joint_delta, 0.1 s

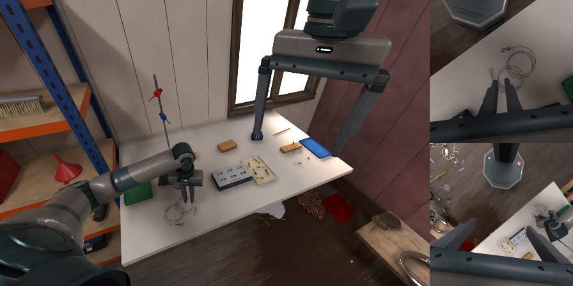R joints 116 11 -76 102 -61 102 -82, 441 39 550, 0 0 -100, 0 100 0, 128. L joints 25 49 -35 111 56 -101 65, 493 360 60, -2 0 -100, -43 90 1, 17. Torso joints 750. Camera 131 42 756, 69 36 -63, 47 -88 0

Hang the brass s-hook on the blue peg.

R500499500500500500500500 L501470479503463505516500
